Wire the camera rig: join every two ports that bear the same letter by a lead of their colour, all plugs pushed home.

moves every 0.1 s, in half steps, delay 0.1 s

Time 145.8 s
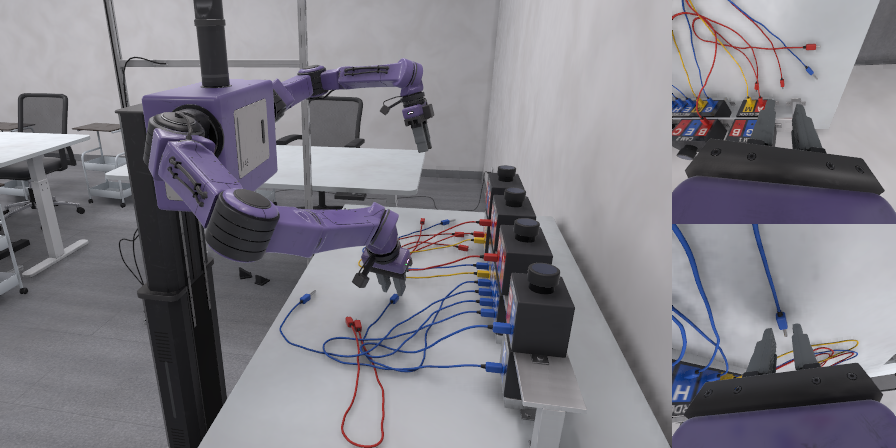C522 R531643505522588541413499549026e464569423 L563587611526596487545500590026e481542667

R500522500500500498474e497516503
hold
hold
hold
R500496500500502500500
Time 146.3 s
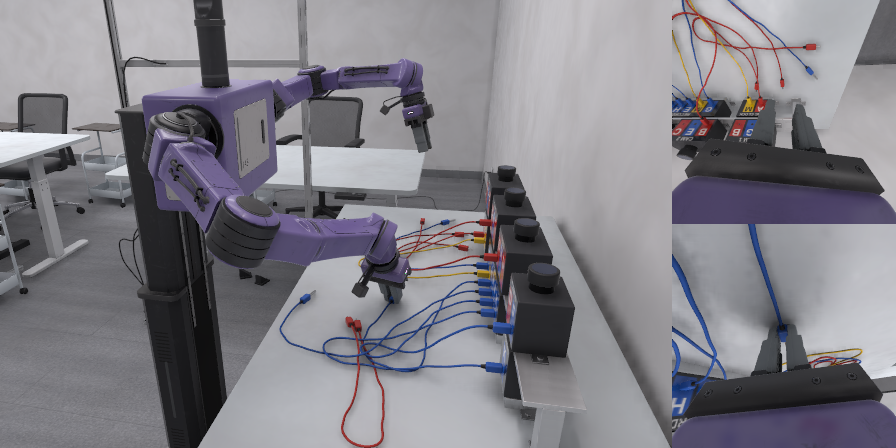C522 R531647505523588541413500549013e464572424 L563587611526596487545500590026e481542667

R502470500500504500500
R504436501500512500500
R518396508500532500500e506454491
R530370516500552500500e518450500
R546356525498572500500e538442514
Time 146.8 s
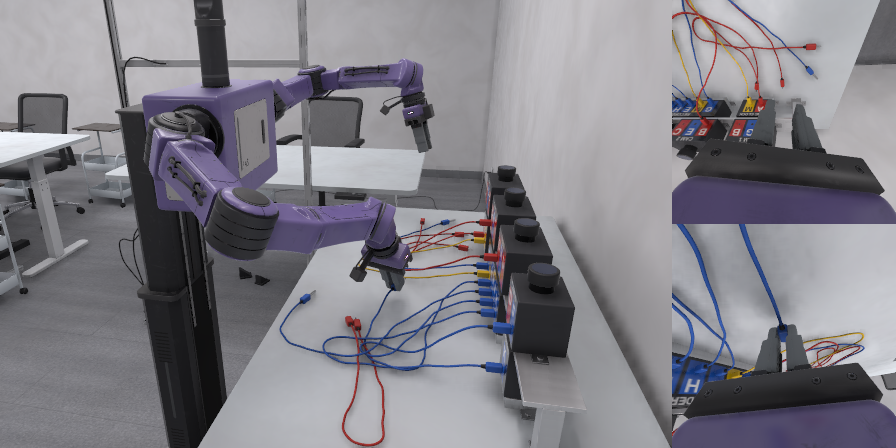C522 R532637505527588539419500558013e464568423 L563587611526596487545500590026e481542667

R558354533500584500500e558436535
R575374545500592500500e583432562
R592398558500594500500e600440593
R609436573500594500500e611450628
R621466581500594498500e606464655
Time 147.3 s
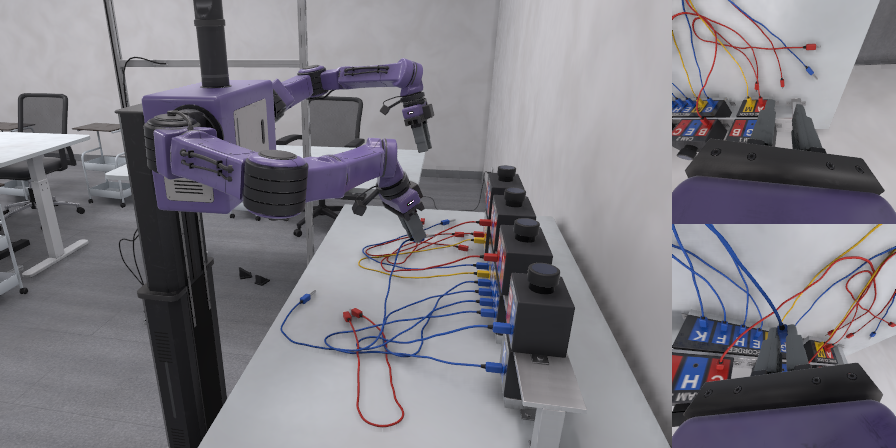C522 R546611514543589516465500594013e476556431 L563586611526596487545500590026e481542667

R629490579500588498500e594480672
R629504569500578498500e572496675
R611520542502554498500e545510638
R585528517502532498500e524522595
R553526499
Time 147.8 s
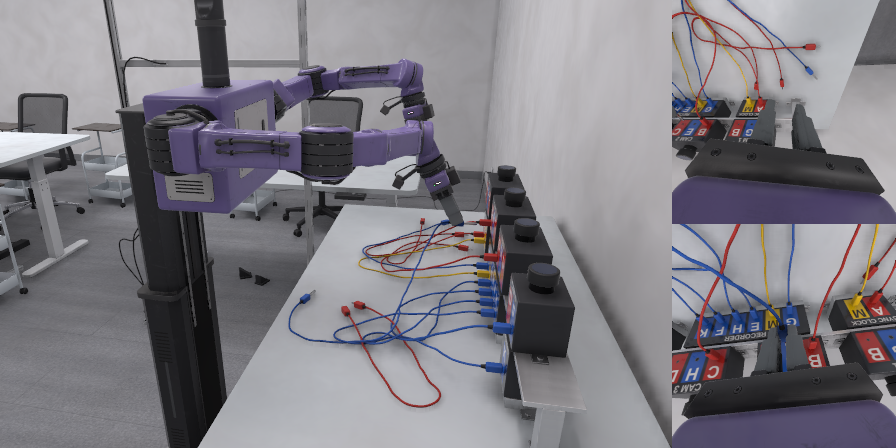C522 R571610527545589491518501598013e494552464 L563587612526596487545500590026e481542667

R525516495502506498500
hold
hold
R500502500
hold
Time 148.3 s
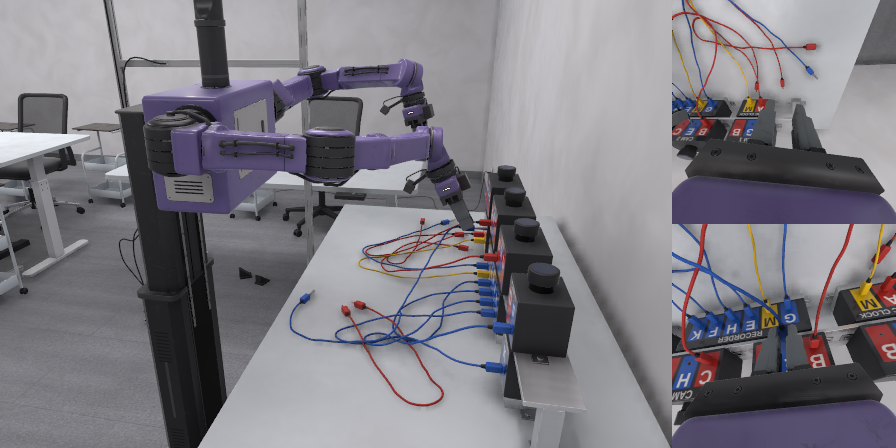C522 R576613527546588490522500598013e495554470 L563587611526596487545500590026e481542667

R504502499
R506502499
R510500500
R512500499
R514500499
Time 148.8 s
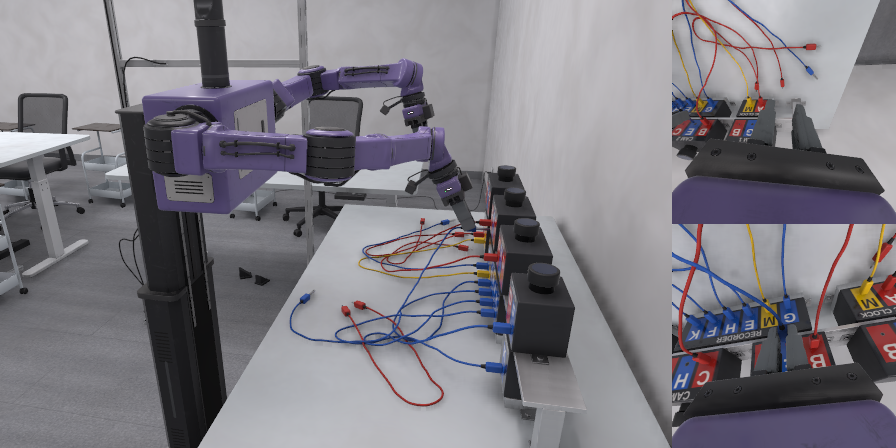C522 R577613526546588490522500598013e495554471 L563587611526596487545500590026e481543667

R514500497
R516500497
R516500497
R516498497
R516500497
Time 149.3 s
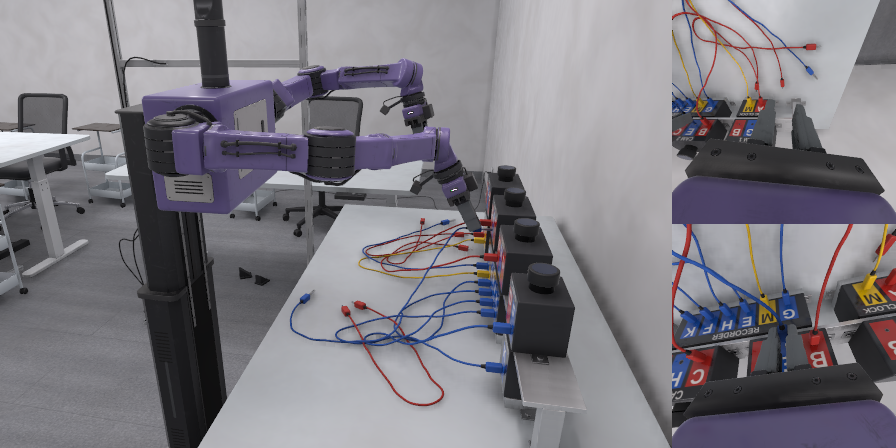C522 R580613526546588490522500598013e496555473 L563587611526596487545500590026e481542667

R514500497
R514500497
R518500496
R520500496
R520500496
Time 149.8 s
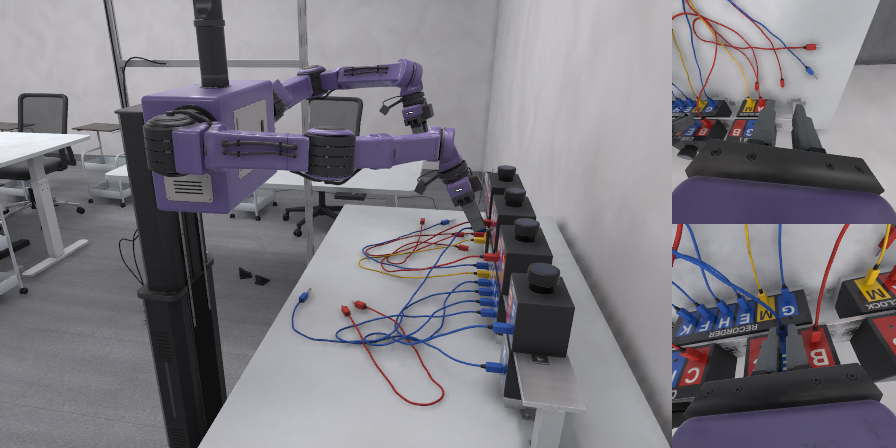C522 R583613525546588490522500598013e496555475 L563586611526596487545500590026e481542667

R518500496
R522500495
R525500495
R527500494
R529500494
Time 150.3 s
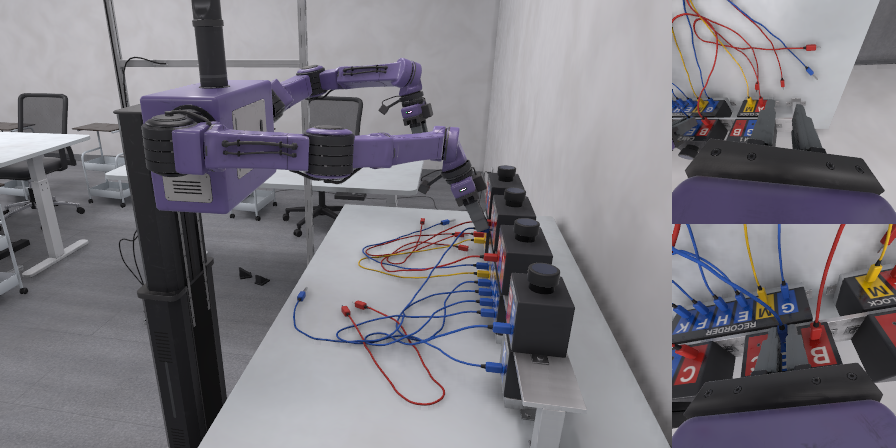C522 R584613525545589490522500598013e496555477 L562586611526596487545500590026e481543667

R527500494
R527500494
R529500494
R535500493
R539500492
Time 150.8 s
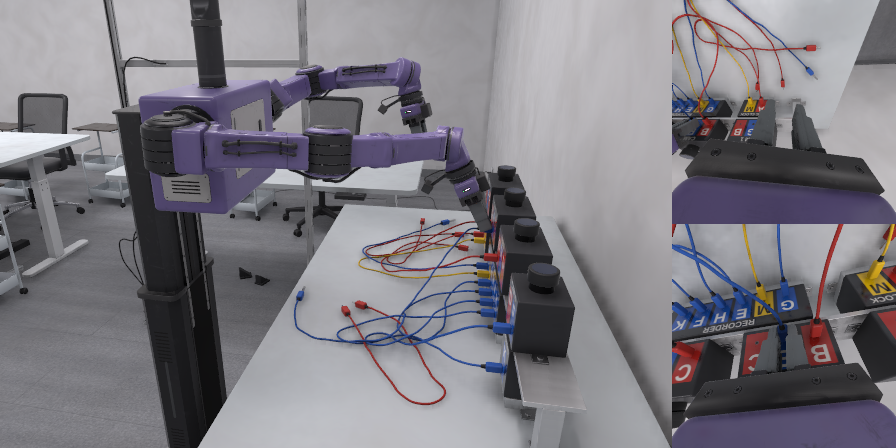C522 R586613525544589490521500598013e496556480 L562586611527596487545500590026e481543667

R510508500500500500500
hold
hold
hold
hold
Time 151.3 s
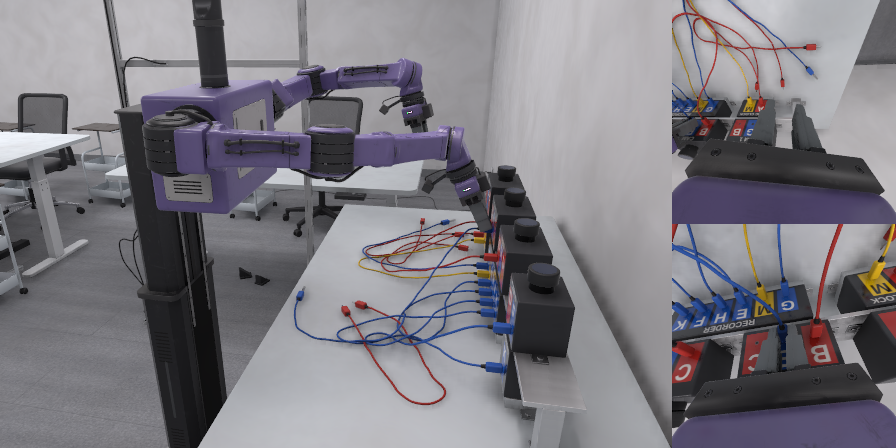C522 R586613525543589490522501598013e496555480 L563586611526596487545500590026e481542667

hold
R504506501
R498506502
R497506503
hold
